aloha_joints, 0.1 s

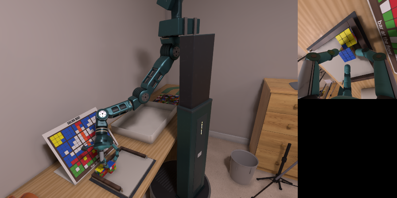R joints -85 41 46 44 -66 119, 38 556 856, -17 0 -99, 72 -68 -12, 51, tips 0 -34 152, 29 17 152, -29 17 152. Torso joints 723. Base. Camera -584 768 1443, 71 -60 -38, -66 -75 -7
[-1.477, 0.713, 0.812, 0.766, -1.146, 2.083, 0.35, 0.000, -0.034, 0.152, 0.029, 0.017, 0.152, -0.029, 0.017, 0.152, 0.723, 0.000, 0.000, 0.000]

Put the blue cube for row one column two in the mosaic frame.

[-1.528, 0.646, 0.970, 0.721, -1.180, 2.193, 0.36, 0.000, -0.035, 0.152, 0.030, 0.018, 0.152, -0.030, 0.018, 0.152, 0.723, 0.000, 0.000, 0.000]
